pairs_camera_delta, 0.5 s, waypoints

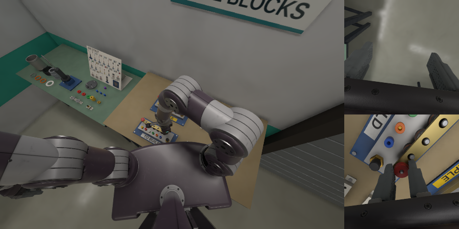R -46 108 803, 0 47 88, -37 -82 43, 25. L -491 249 488, 1 46 89, -37 83 -43, 94. Base. Camera 857, 0 -46 -89

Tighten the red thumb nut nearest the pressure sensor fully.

R: position x=+1 y=+1 z=+0 rotation rx=+0.0 ry=+4.5 rz=+8.6 grip=-25 | L: position x=+0 y=+0 z=+0 | base forward=+0 left=+0 turn_left=+0.0
